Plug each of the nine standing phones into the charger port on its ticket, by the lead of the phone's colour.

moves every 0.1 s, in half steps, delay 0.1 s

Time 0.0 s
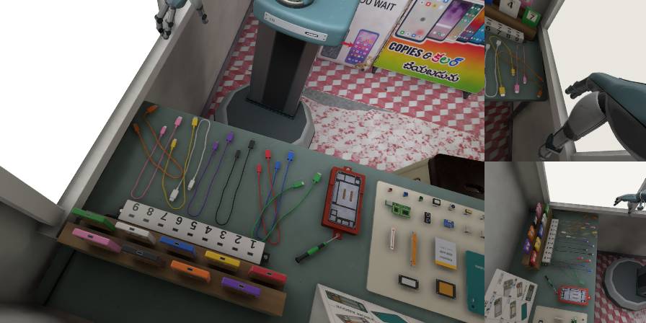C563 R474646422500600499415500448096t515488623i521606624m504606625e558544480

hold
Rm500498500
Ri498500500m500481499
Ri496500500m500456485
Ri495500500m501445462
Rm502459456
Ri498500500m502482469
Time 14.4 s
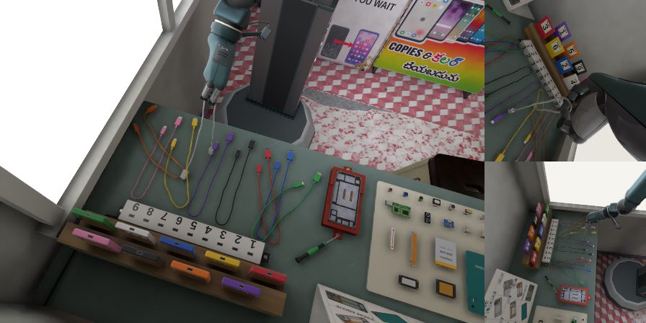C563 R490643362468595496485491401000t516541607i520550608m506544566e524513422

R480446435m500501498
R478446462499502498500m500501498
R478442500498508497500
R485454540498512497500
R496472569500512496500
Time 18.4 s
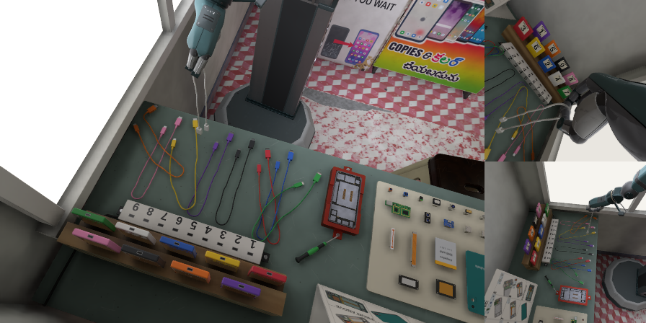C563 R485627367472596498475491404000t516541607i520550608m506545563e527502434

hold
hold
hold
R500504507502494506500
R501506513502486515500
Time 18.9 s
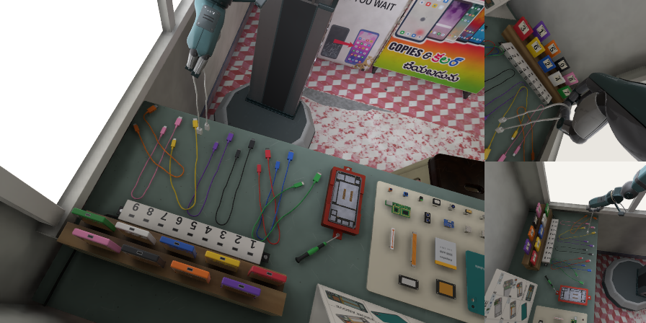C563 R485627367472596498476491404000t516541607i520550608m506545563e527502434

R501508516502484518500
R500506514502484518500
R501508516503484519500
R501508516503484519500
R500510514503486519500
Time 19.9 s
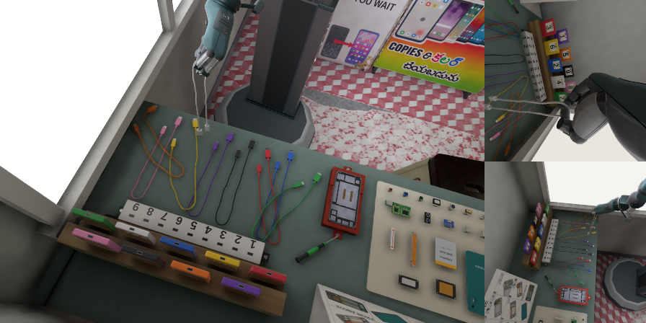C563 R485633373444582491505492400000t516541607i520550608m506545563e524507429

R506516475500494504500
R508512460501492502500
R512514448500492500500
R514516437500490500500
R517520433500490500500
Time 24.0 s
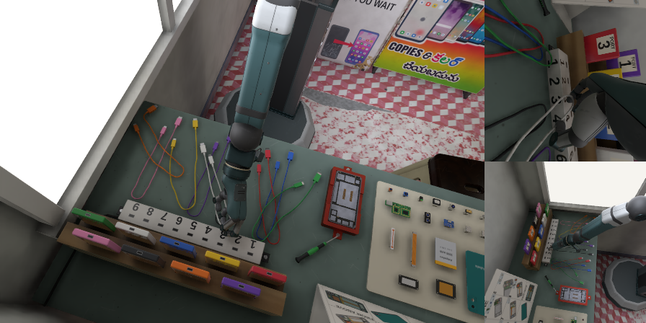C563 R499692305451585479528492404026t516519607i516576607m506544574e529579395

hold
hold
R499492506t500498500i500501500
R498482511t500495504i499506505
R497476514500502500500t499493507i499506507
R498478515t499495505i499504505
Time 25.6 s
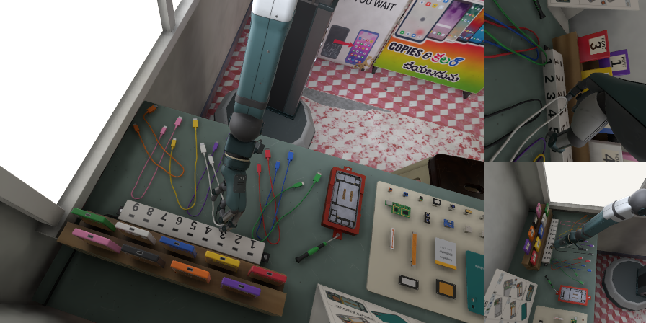C563 R499687308451585479527492404047t515504622i515590624m506543574e528572395

R501498494t502493502
R503482493t500496501i500502500
R502464496t498499500
R499448506500504496500t498500500
R498442515502510489500
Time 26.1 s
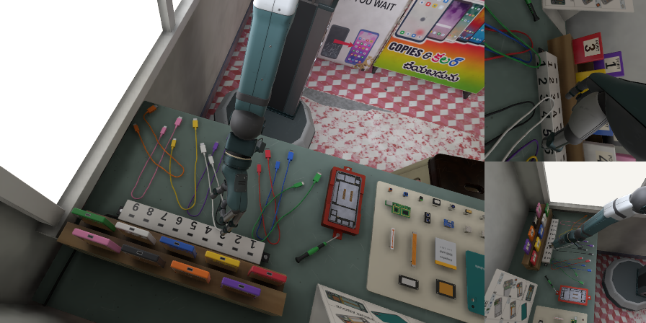C563 R499681308452585479526492404057t515498624i515596625m506543574e529565395

R497446528504518481500
R495456536504522476500
R494468532503522479500
R496478524502516485500
R497488514502508492500
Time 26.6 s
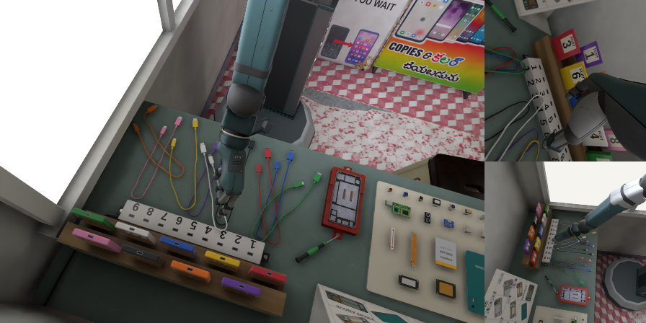C563 R499670315465593488509491401057t515498624i515596625m506543574e527551398

hold
hold
R500502500500500500500
R500502504499502498500t500505500i500494499
R511502524498506494500t501510495i500487489
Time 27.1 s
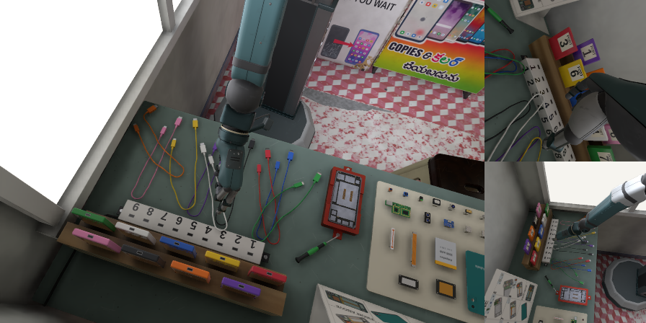C563 R499670317467594489506491401052t515500624i515591625m506543574e527550398

R521504548496508490500t500513488i500487486
R533506571494512487500t501513484i501489485
R539508584495516484500t500510487i501490492
R541510590495516482500t501512493i501490496
R541510590495516482500t501510497i501491499
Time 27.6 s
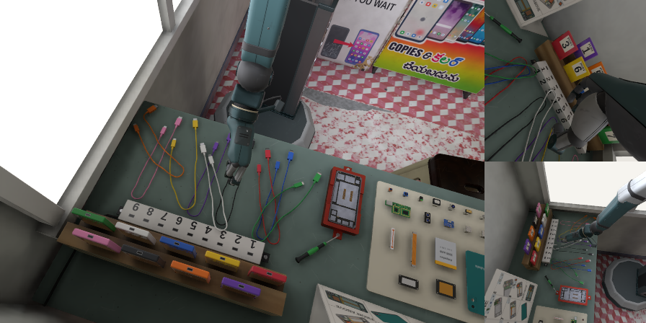C563 R508672335477597488493486401025t516518608i516573608m506543574e528542400

R541510590494516483500t501505499
R541510590494516483500t500500499
R541510590495516482500t500499500
R541512590495516482500t500501500i500499500
R541512590495516482500t500504500
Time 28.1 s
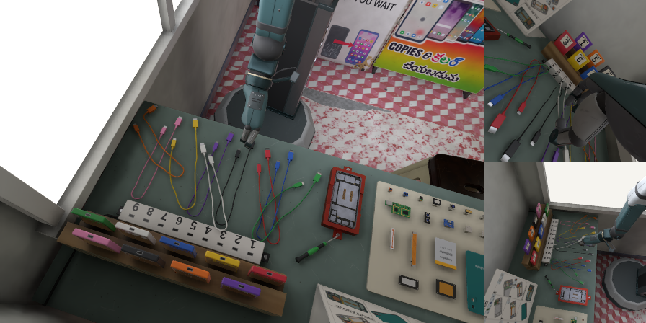C563 R519674359491598485476483404017t517523607i517568608m506543574e529539401

R542512592495516482500t500501499i500498499
R541510590495516482500t500502500i500499500
R541510590494516483500t500501499i500498499m500500499
R541512590494514483500t500504499i500496499m500500497
R540512586496514483500t500501500i500501500m500500501
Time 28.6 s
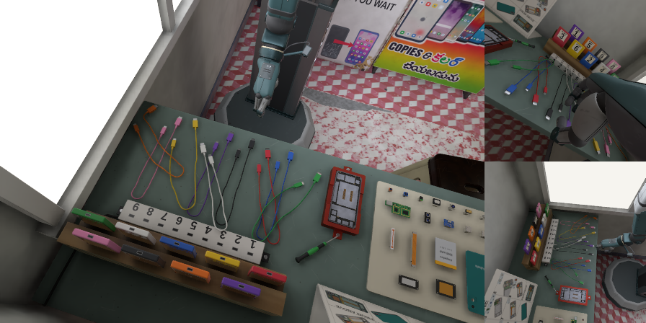C563 R532677386506598479458484411011t517528605i518564607m506543572e530546398

R533508571498512485500m500500501
R523506552498508489500
R513504527498504494500
R505502508
hold
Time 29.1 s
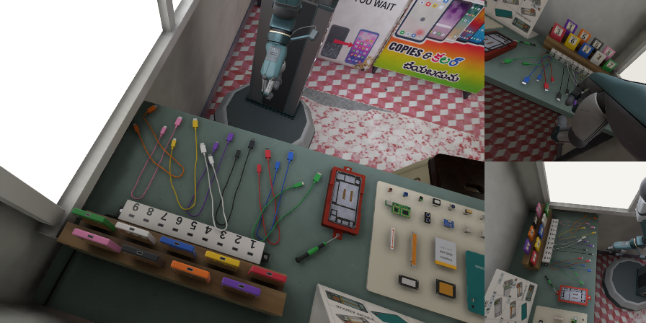C563 R537678396511597478452486413013t517527606i517567607m506543574e531553396

hold
B500500501
B500500507
B500500520
B500500536
B500500549
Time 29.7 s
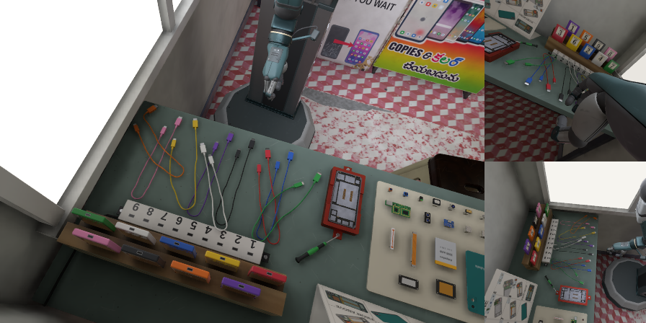C563 R540678395512597478456486412013t517527606i517567607m506543574e536553395

B500500559
R500500500 B500500567
B500500572
R503500501 B500500574
B500500572
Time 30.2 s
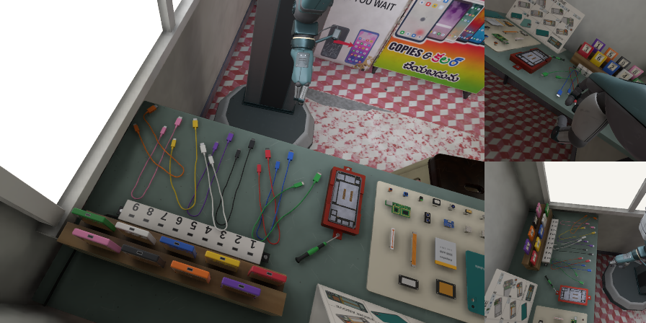C563 R564678393517597482478486404013t517527606i517567607m506543574e561553392

B500500568
B500500560
B500500550
R498500500 B500500537
B500500523
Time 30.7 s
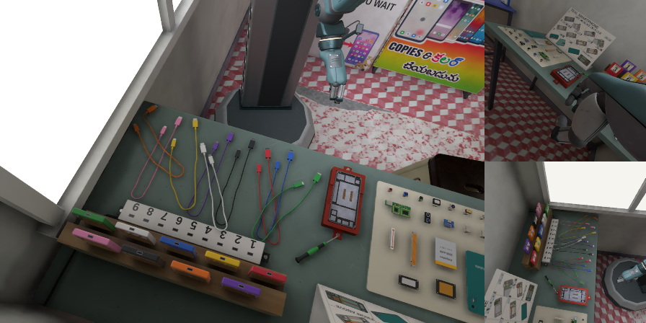C563 R586678396521597486500486401013t517527606i517567607m506543574e581553394

B501500509
R498500498 B506500502
B516500503
B527500507
B537500510
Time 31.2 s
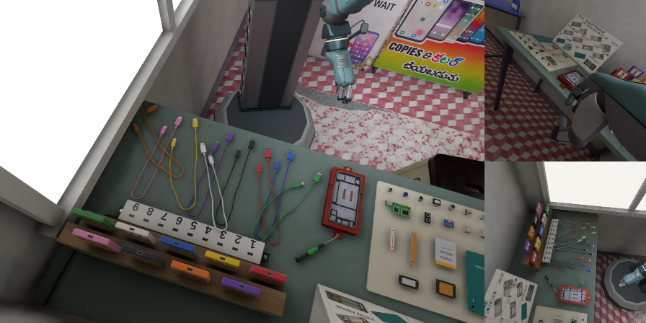C563 R589678393521597486503485401013t517527606i517567607m506543574e584553389

B545501513
B553501516
B560501516
B564501516
B567501518
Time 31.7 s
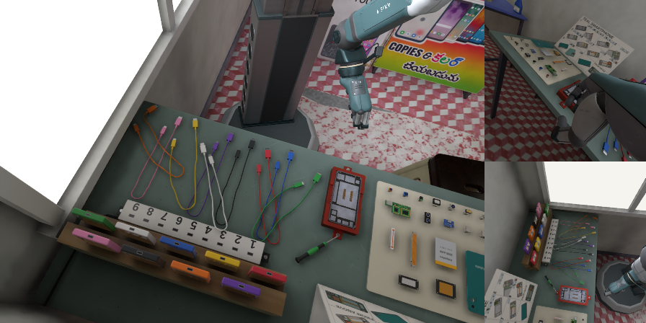C563 R599679364522597488509486401013t517527606i517567607m506543574e593553361

B568501519
B568501519
B564501518
B560501517
B555501515
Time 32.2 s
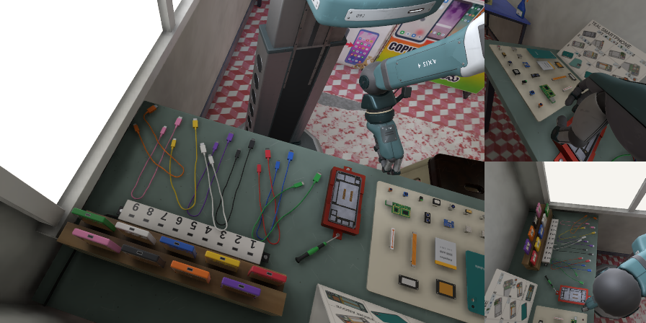C563 R611679334522597489515486402013t517527606i517567607m506543574e607553329

B548501513
B538501510
B529500507
B519500504
hold
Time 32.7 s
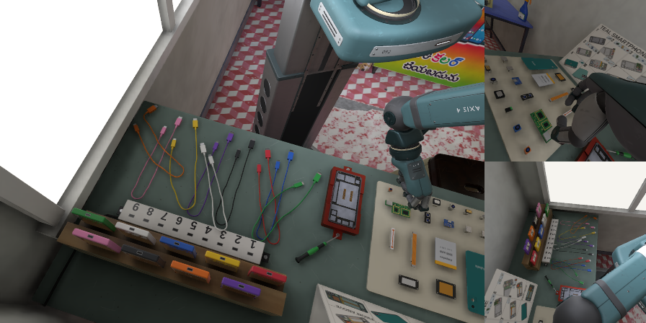C563 R620679315523597490519486403013t517527606i517567607m506543574e615553312

hold
hold
hold
hold
hold
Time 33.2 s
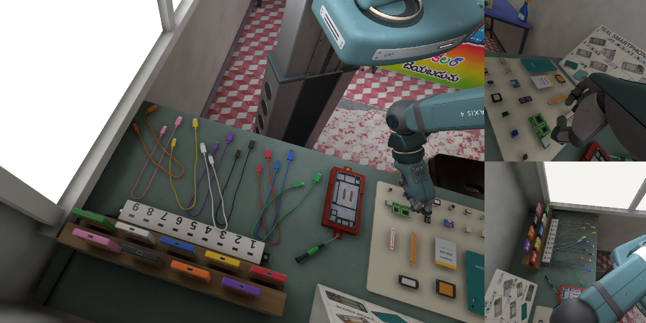C563 R620679315523597490520486403013t517527606i517567607m506543574e615553312

hold
E499501
E486506
E460517
E426531
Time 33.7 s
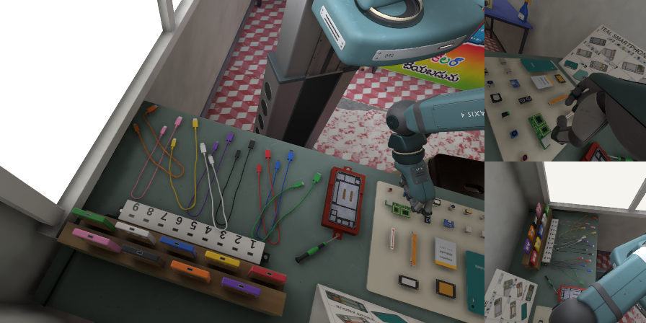C563 R620679315523597490520486403013t517527606i517567607m506543574e615553312

E393545
E369555
E357560
E358560
E372554
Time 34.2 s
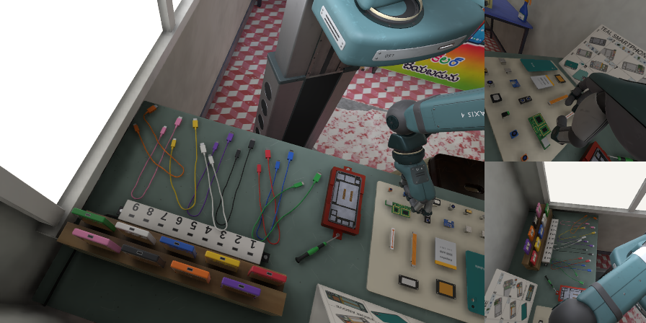C563 R620679315523597490520486403013t517527606i517567607m506543574e615553312

E399543
E434528
hold
hold
hold
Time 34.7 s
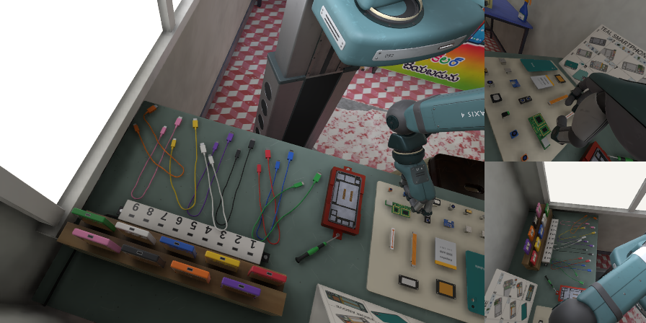C563 R620679315523597490520486403013t517527606i517567607m506543574e615553312

hold
hold
hold
R474504491500510500500
R447508484501522498500
R422510481501530496500
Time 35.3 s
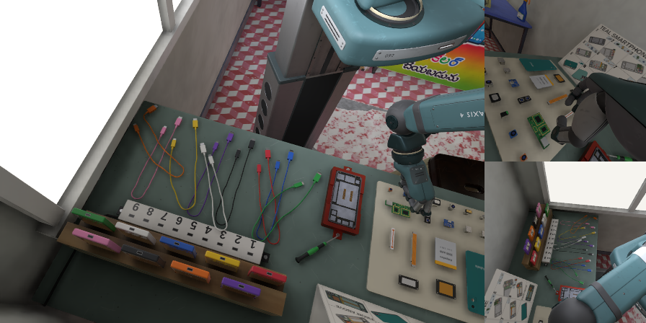C563 R617679314523597489515486402013t517527606i517567607m506543574e610554309

R410512482500536497500
R404514486500538497500
R403514492501538498500
R402514499501538498500
R403512504500538497500
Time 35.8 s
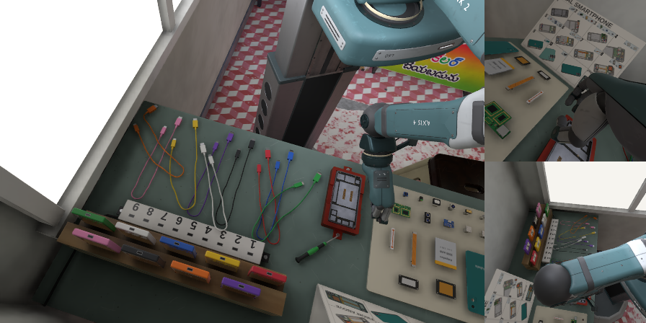C563 R591683310521596482478487403013t517527606i517567607m506543574e585561303

R406512511500538497500
R407512517500538497500
R409512523500538497500
R413512529500538497500
R416514535500538497500
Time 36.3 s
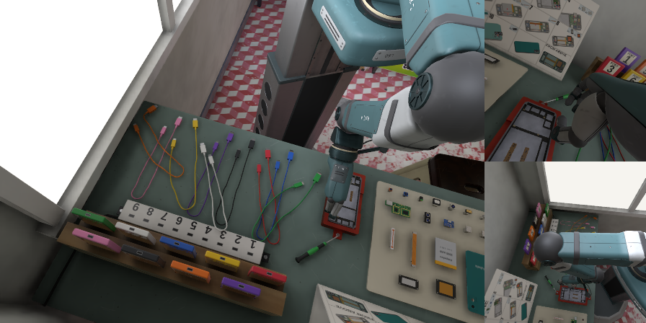C563 R567686314517595475445488417013t517527606i517567607m506543574e557567306

R418512539498538499500
R423512546498538499500
R428510549498538499500
R431512554500538497500
R435512557498540496500
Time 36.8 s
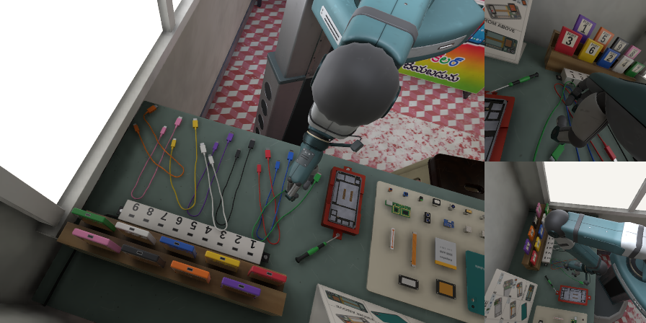C563 R548689325510595469422488439013t517527606i517567607m506543574e532574317

R441510561497538498500
R446510565498538499500
R452510567498538499500
R455510569498538499500
R463510569498538499500
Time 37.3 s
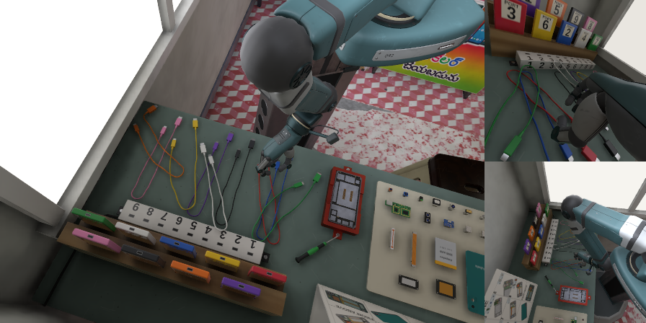C563 R534692341501594465405490471013t517527606i517567607m506543574e513580337

R466510572498538499500
R472510573498538499500
R477508572497538500500
R485508573496538499500
R489508571497538500500
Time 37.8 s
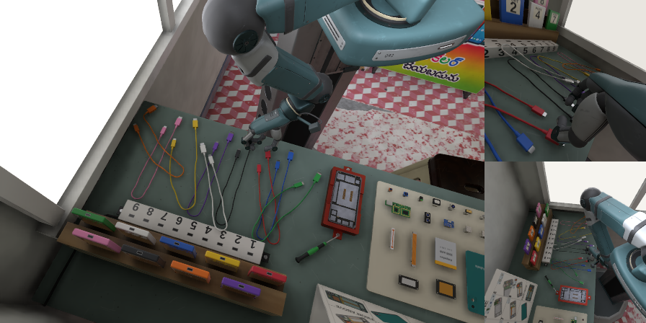C563 R526694360489593464401490506013t517527606i517567607m506543574e501587361

R494506560498530499500
R497504542498522499500
R499502522500512500500
R500502507
hold
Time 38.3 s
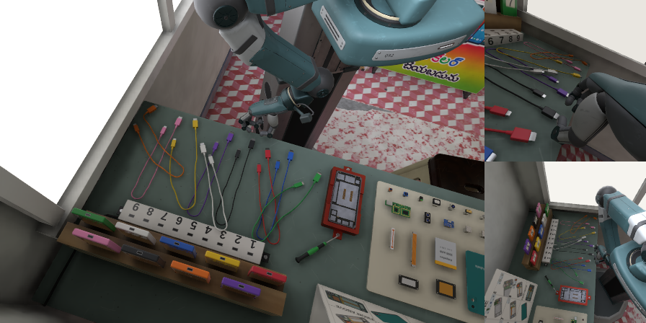C563 R524695371482592466404491526013t517527606i517567607m506543574e498590375

hold
R495502489500494500500
R490506476500488500500
R488512465500484500500
R488516462500484500500
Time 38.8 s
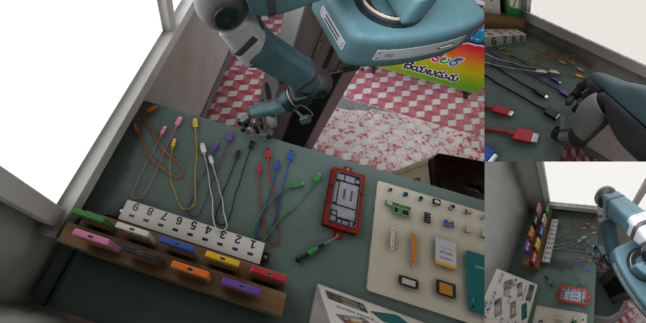C563 R523697368484592465403491521013t517527606i517567607m506543574e499589369

R491518471500488500500
R495518487
R499516494
R500514497
R500512500
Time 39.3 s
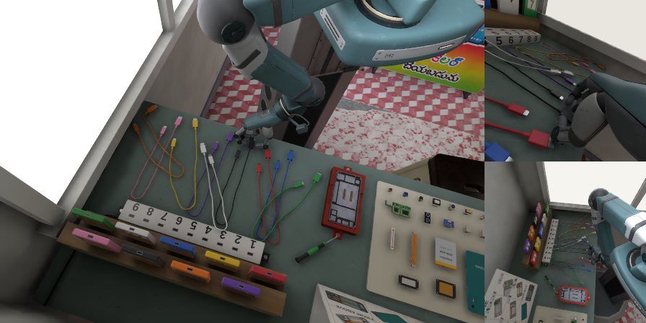C563 R522702363487592464401491514013t517527606i517567607m506543574e501590364

R500508500
R500506500t500499501
hold
Rt500503501i500495500
hold
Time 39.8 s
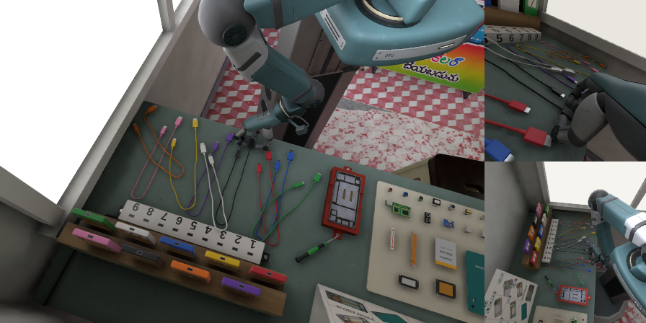C563 R522702363487592464401492514012t518528605i517567607m506543574e501591364

Rt500503501
Rt500502501i501495500
Rt499502501
Rt499502501i500495500
Rt499499501i500499500
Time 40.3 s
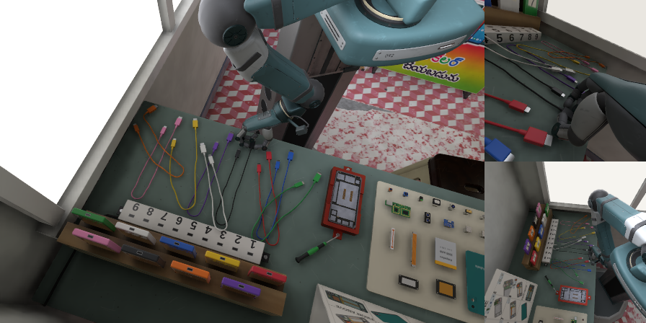C563 R522702363487592464401491514005t518532605i518560608m506543574e501591364

Rt499499500i500499498m500500498
Rt499501500i500497498m500500497
Rm500500497
Ri500498500m500500497
Rm500500497
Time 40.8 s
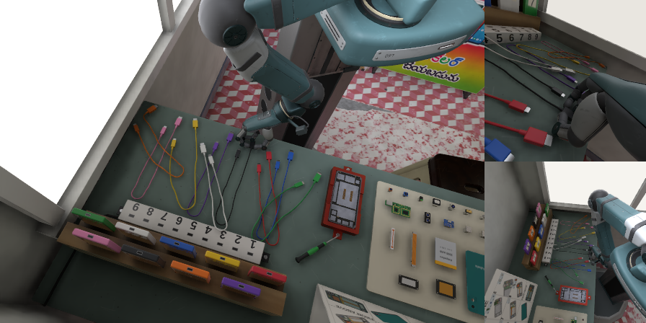C563 R522702363487592464401491514004t519532605i518560608m506543570e501591364

hold
R499504502
R505504506
R512504511503502500500
R510504510510492500500
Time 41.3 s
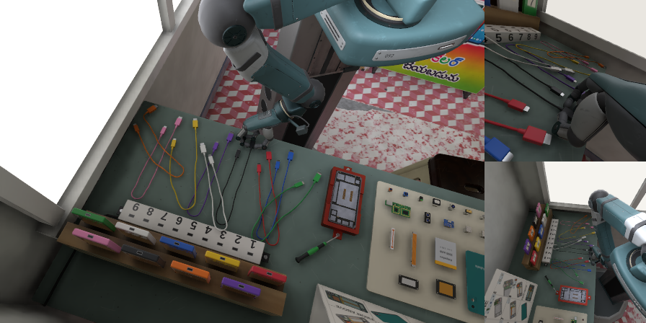C563 R523702364487593465401491514004t519533605i518560608m506543568e501592366

R505506504520482500500
R503506500524476500500
R501504498524474500500
R500504500524472500500
R500504500523472502500
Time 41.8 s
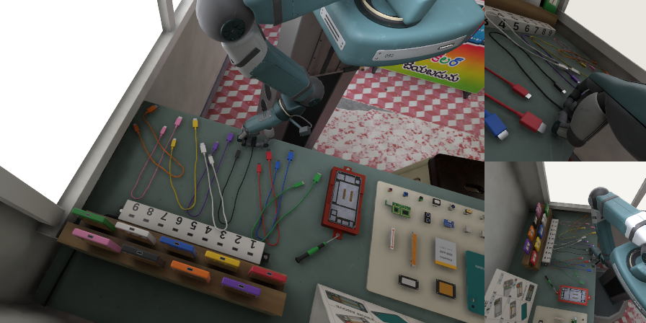C563 R523703365492598482401491492004t520533605i518560608m506543568e500587364

R500504500522472504500
R500504500524472505500
R501504498523472506500
R501504498521472508500
R501504498521472508500
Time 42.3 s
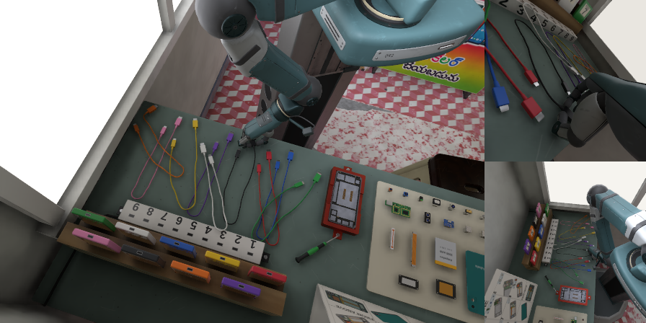C563 R523702365490599500407490465004t519533605i518560608m506543568e500584362

R501504498520472510500
R501504498520472510500
R500504500521472512500
R500504500521472512500
R501506498519472514500
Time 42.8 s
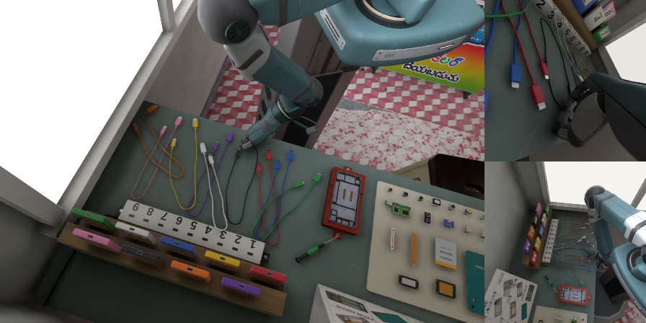C563 R523702366479597514420491441004t518533605i518560608m506543568e502585359

R501506498518472516500
R500506500520474517500
R500506500519474518500
R500506500518474520500
R500506500518476520500
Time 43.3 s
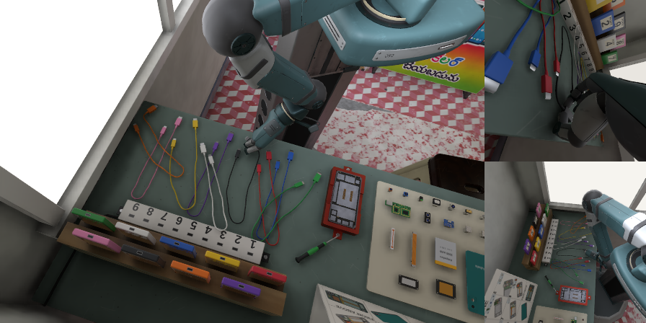C563 R522702366460589523438491422004t518533605i518560608m506543568e504590356

R500506500516478519500
R500506500511486513500
R500506500
R500506500500498503500
hold
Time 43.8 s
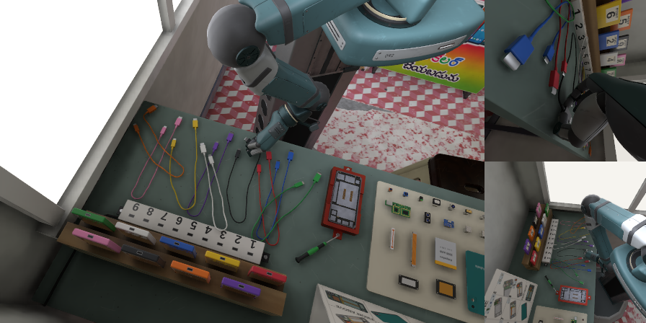C563 R522701366449583524447492416004t517533605i518560608m506543568e505593355

hold
Rt501501501i501495499
Rt501503500i501493497m500501499
Rt502506498i502490495m500501498
Rm500500497
Rt502507498m500500497
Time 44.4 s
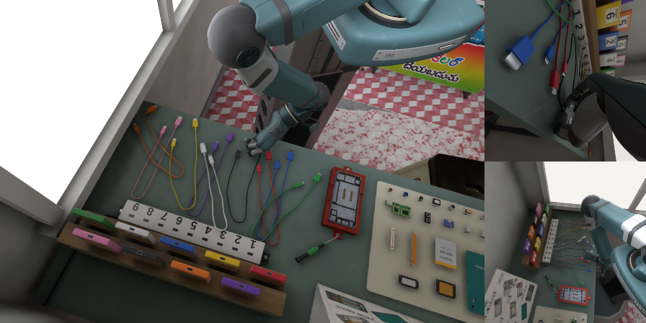C563 R522701366449583524447492416004t517533605i518560608m506544567e505593355

Rm500500497
R498502499
R495478496498502499500
R487454493493506500500
R475452487484512498500t500506497i501492496m500501499
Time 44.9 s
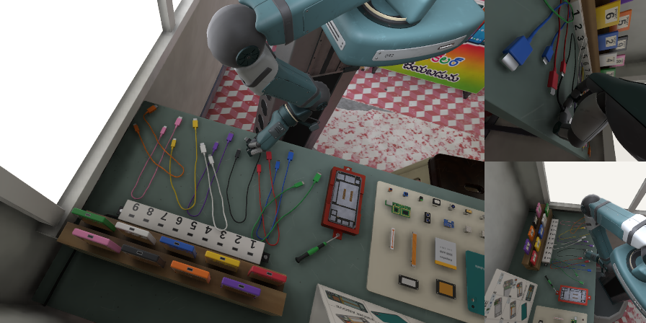C563 R521697365450583523445490417004t519533606i518559608m507544564e504589354

R464466479476520495500t500504498i501495498
R457476474472522495500t500503498
R455482473469522495500i501496498
R457488474469522495500
R456490476469522495500m500500501
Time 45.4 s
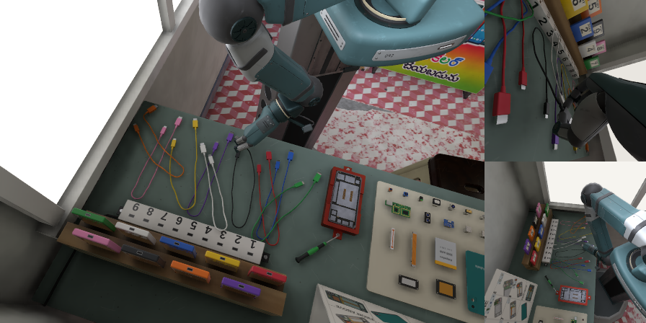C563 R510690358458590510430474434004t519533606i519559608m506545563e502577354

R456490476469520495500
R455490473469520495500
R457492474469520495500
R457494474469520495500
R459494475467520494500
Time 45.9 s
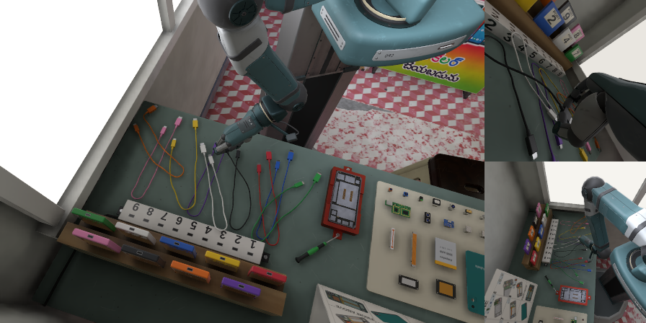C563 R500688351462592493419463455004t519533606i518559608m506545564e502572355

R456492476466518495500
R456494476469518495500
R457496474467518494500
R457496474467518494500
R459494475467516494500
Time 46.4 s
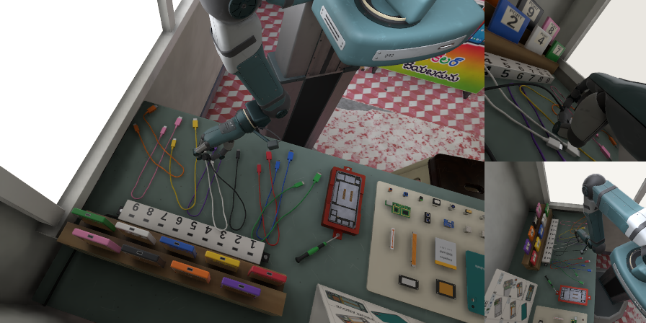C563 R488687344464589471411458482004t519533606i518559608m506545564e502570355

R458494477467516494500
R456496476467516494500
R456496476465516494500
R459498475465514494500
R459498475466514493500
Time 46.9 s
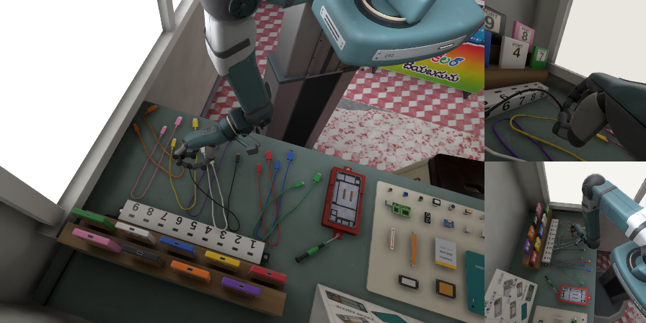C563 R476685336464578449408462509004t519533606i518559608m506545564e502571355

R457496474466512493500
R457496474466512493500
R456498476466512493500
R456498476466512493500
R456498476466512493500
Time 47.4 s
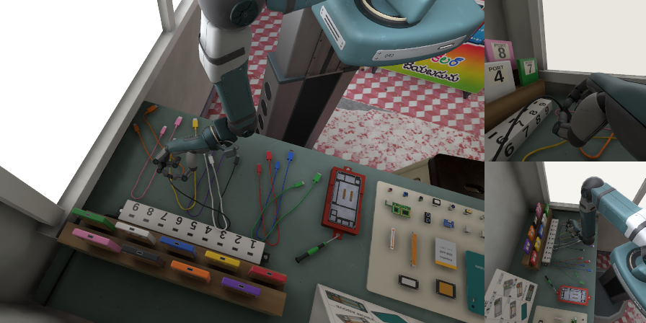C563 R464684328461562431408475530004t519533606i518559608m506545564e502574354

R457498474466510493500
R459498475466510493500
R467498481472508495500
R477498488481506496500
R487498493490502497500
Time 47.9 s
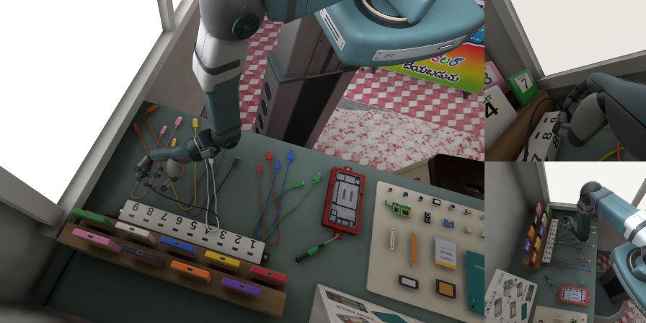C563 R454683321458541419410493543004t519533606i518559608m506545564e503578353

hold
R499500502500500500500
hold
hold
hold
B496500500
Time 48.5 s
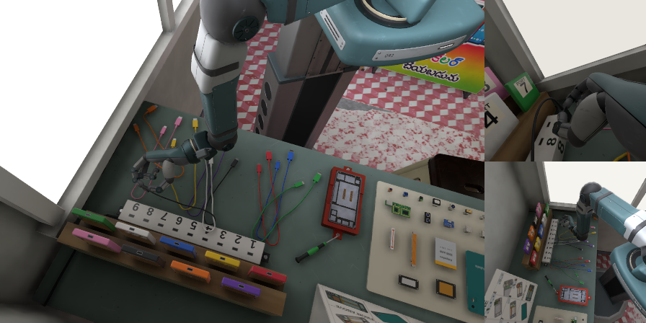C563 R453683321458540418410494543004t519533606i518559608m506545564e503578353

B484500500
B470500500
B465500499
B471500499
B486500499
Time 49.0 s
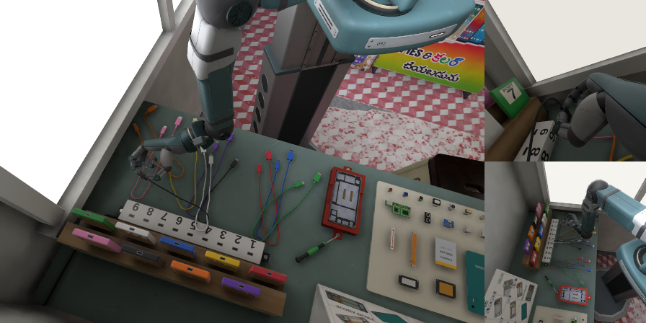C563 R449682334458540418410494543004t519533606i518560608m506545564e499578366

hold
hold
hold
hold
hold
